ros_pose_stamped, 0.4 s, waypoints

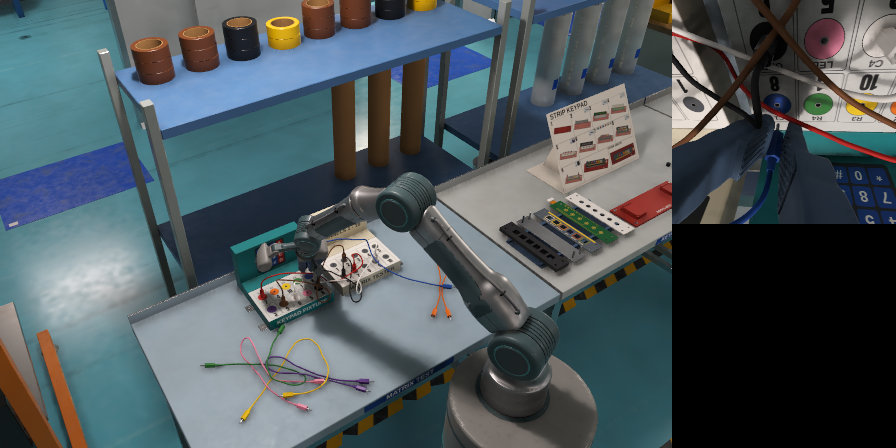R 726 157 79, 43 -13 -90, 37 93 4, 11. Base. Camera -483 818 1347, 65 -42 -63, -57 -82 -3
pose: {position: {x: 0.7264, y: 0.1569, z: 0.0788}, orientation: {x: 0.188, y: 0.955, z: -0.024, w: 0.228}}
gripper: {position: 0.0106}
base: {forward: 0.0000, left: 0.0000, turn_left: 0.000}

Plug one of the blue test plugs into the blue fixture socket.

pose: {position: {x: 0.7262, y: 0.1568, z: 0.0766}, orientation: {x: 0.187, y: 0.955, z: -0.024, w: 0.227}}
gripper: {position: 0.0000}
base: {forward: 0.0001, left: 0.0001, turn_left: 0.000}
